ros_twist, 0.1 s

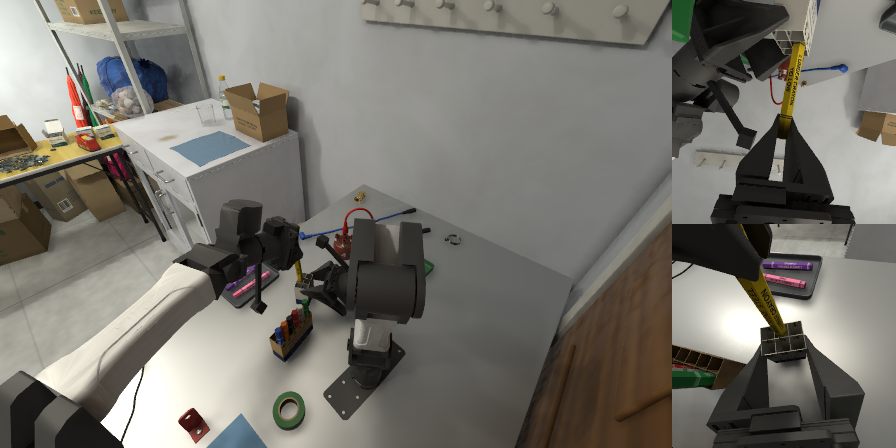R 295 -332 63, 66 44 -61, 55 -83 -1, 50. L 311 -321 162, 15 -88 -44, 98 17 -1, 12. Camera -98 -59 655, 56 -53 -64, -69 -73 0

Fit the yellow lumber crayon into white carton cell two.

right_twist: {linear: {x: 0.000, y: 0.000, z: 0.000}, angular: {x: 0.00, y: 0.00, z: 0.00}}
right_gripper: {position: 0.049}
left_twist: {linear: {x: 0.001, y: -0.003, z: -0.096}, angular: {x: 0.00, y: 0.00, z: 0.00}}
left_gripper: {position: 0.009}
